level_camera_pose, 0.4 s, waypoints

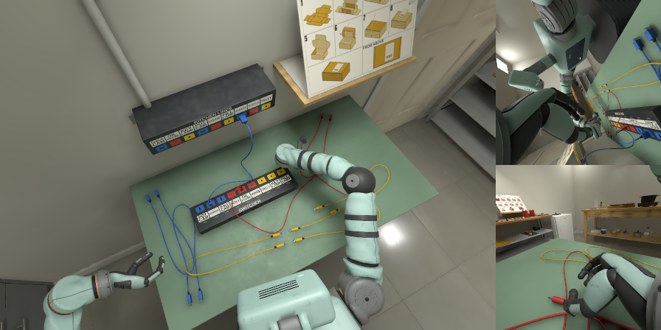R 284 925 482, 57 67 48, 64 0 -77, 13, tips 14 22 90, 14 57 91, 5 36 63. L -285 731 92, 36 50 79, -91 0 41, 23, tips 12 -21 105, 18 -57 105, 3 -57 105. Base. Camera 1806, -3 88 47, 100 3 0
R571731370557567548564500423013t500500500i500500500m500500500 L429683273536550579409500541023t500500500i500500500m500500500 B500500500

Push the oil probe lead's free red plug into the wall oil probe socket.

R571736371557567547564500423013 L429683273535550579409500541023m500500499
